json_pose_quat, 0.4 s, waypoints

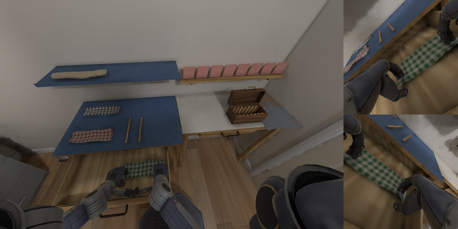R 286 50 732, 4 1 -100, 100 4 4, 32, tips 15 23 124, 23 70 125, 6 70 125, -10 40 66, -22 39 59. L 287 238 732, 3 -1 -100, -100 3 -4, 32, tips 15 -23 124, 24 -70 126, 6 -70 125, -10 -40 66, -22 -39 59. Base. Head -6 49. Camera 109 -6 1443, 66 -7 -75, -10 -100 0
{"right": {"position": [0.286, 0.050, 0.732], "rotation": [0.008, 0.693, 0.721, 0.017], "gripper": 0.032, "thumb": [0.015, 0.023, 0.124], "index": [0.023, 0.070, 0.125], "middle": [0.006, 0.070, 0.125], "ring": [-0.010, 0.040, 0.066], "little": [-0.022, 0.039, 0.059]}, "left": {"position": [0.287, 0.238, 0.732], "rotation": [0.008, -0.695, 0.719, -0.017], "gripper": 0.032, "thumb": [0.015, -0.023, 0.124], "index": [0.024, -0.070, 0.126], "middle": [0.006, -0.070, 0.125], "ring": [-0.010, -0.040, 0.066], "little": [-0.022, -0.039, 0.059]}, "base": [0.000, 0.000, 0.000], "head": [-0.099, 0.850]}

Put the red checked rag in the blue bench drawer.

{"right": {"position": [0.325, 0.051, 0.824], "rotation": [0.040, 0.691, 0.720, 0.046], "thumb": [0.015, 0.023, 0.125], "index": [0.024, 0.070, 0.125], "little": [-0.021, 0.039, 0.059]}, "left": {"position": [0.325, 0.239, 0.824], "rotation": [0.036, -0.694, 0.717, -0.046], "gripper": 0.033, "index": [0.024, -0.071, 0.126], "little": [-0.021, -0.039, 0.060]}, "head": [-0.101, 0.850]}
